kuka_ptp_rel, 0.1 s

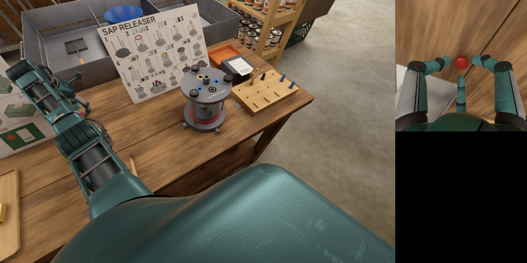R joints 0 67 43 -12 -71 -162, 734 -20 37, 0 -1 -100, -95 30 0, 50, tips 0 -33 152, 29 17 152, -28 16 152. Torso joints 480. Base. Head -46 57. Camera 78 -50 561, 37 -39 -84, -72 -69 0

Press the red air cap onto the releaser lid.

PTP_REL {A1 0.03, A2 -0.39, A3 -0.12, A4 -0.03, A5 0.50, A6 0.08}
GRIP(49.8)
